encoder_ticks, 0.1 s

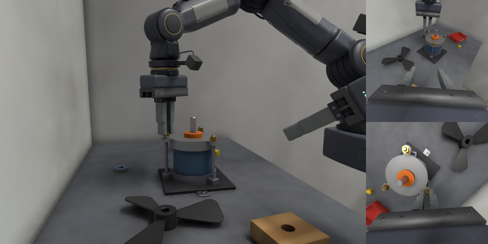R joints 16 45 16 72 -34 67 -107, 574 -295 126, 0 0 -100, 89 45 0, 12. L joints 21 43 40 123 -42 -7 -23, 443 -36 157, 35 -77 -53, -91 -41 0, 56. Torso joints 489. Base. Camera 790 268 235, -41 -90 -15, -91 42 -1
2225,2556,2225,2868,1662,2805,832,12,2290,2542,2506,3450,1570,1964,1784,56,489,0,0,2048

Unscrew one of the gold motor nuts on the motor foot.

2235,2558,2246,2865,1651,2816,735,0,2291,2542,2506,3451,1570,1964,1784,56,489,0,0,2048
